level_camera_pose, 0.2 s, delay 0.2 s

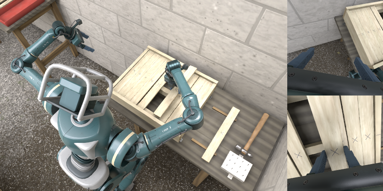R 136 1110 694, 13 99 -4, 79 -13 -60, 46. L -375 984 960, 53 81 24, 39 1 -92, 110. Base. Camera 1287, -4 86 51, 100 5 0
R534778423513599496579487440046 L406746490553581524539501408110 B500500500

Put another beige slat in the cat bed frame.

R529778427514599496579486440036
